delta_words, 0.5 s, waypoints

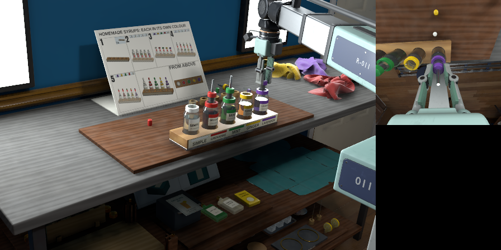R 268 424 1410, 0 100 0, 79 0 61, 24. Base. Camera 588, 2 39 92, 100 -5 0

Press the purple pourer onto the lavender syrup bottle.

R right 1 down 2 open 17
